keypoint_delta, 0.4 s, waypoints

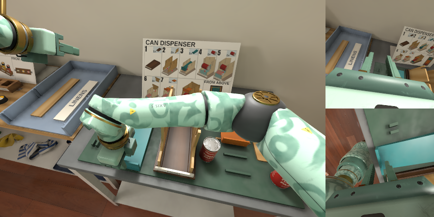R -116 427 187, 0 100 0, 22 0 98, 30. L -276 183 404, 15 57 81, 98 0 -18, 36. Base. Camera 507, 0 73 69, 100 0 0

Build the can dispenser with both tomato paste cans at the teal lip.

R500536501501501501501501501 L500500500
